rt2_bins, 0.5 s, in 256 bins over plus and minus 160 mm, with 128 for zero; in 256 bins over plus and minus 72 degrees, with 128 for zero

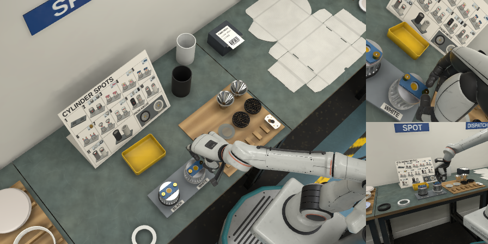R 483 162 89, -2 -1 -100, 100 -4 -2, 7, tips 25 46 155, 25 88 157, 9 62 105, -14 57 94, -31 55 85. Base. Camera 214 678 1566, 26 -36 -89, -76 -65 4

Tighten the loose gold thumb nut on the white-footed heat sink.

0 129 128 127 128 127 169 242 128 128 128 128 128 128 128 128 128 128 128 128 128 128 128 128 128 128
